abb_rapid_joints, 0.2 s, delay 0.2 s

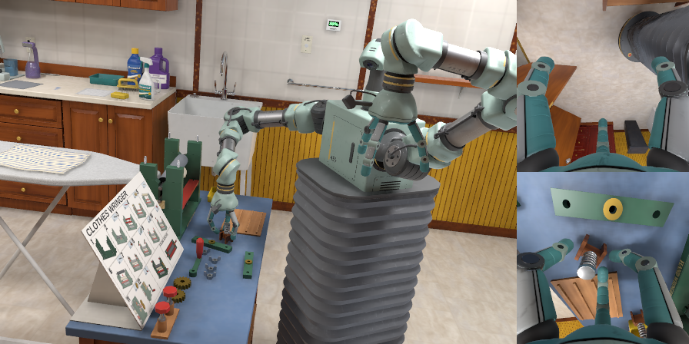R joints 69 56 -100 120 -140 87 -67, 371 -268 34, -1 0 -100, 34 -94 0, 47, tips 0 -56 147, 17 10 147, -16 9 147. L joints 14 130 13 108 -87 125 -112, 271 409 528, 0 0 -100, 0 -100 0, 142, tips 0 82 147, 71 -41 147, -71 -41 147. Torso joints 427. Base. Camera 898 1199 840, -38 -86 -35, -92 37 9
T_ROB_R: MoveAbsJ [69.0,56.0,-100.2,120.2,-139.8,86.8,-66.5], vmax, fine, tool0;
T_ROB_R: g_MoveTo 46.6;
T_ROB_R: Set_thumb [0.0,-55.6,146.7];
T_ROB_R: Set_index [16.9,9.7,147.0];
T_ROB_R: Set_middle [-16.2,9.5,146.6];
T_ROB_L: MoveAbsJ [14.0,130.2,12.6,108.1,-86.9,125.2,-111.8], vmax, fine, tool0;
T_ROB_L: g_MoveTo 142.1;
T_ROB_L: Set_thumb [0.0,82.0,146.6];
T_ROB_L: Set_index [71.1,-41.0,146.5];
T_ROB_L: Set_middle [-71.1,-41.0,146.5];
Set_torso [427.3];
Set_base [0.0,0.0,0.0];

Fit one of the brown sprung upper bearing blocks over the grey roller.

T_ROB_R: MoveAbsJ [68.7,55.9,-100.2,119.9,-140.0,86.4,-66.5], vmax, fine, tool0;
T_ROB_R: g_MoveTo 37.8;
T_ROB_R: Set_thumb [0.0,-46.1,146.7];
T_ROB_R: Set_index [15.1,8.8,147.1];
T_ROB_R: Set_middle [-15.0,8.3,146.7];
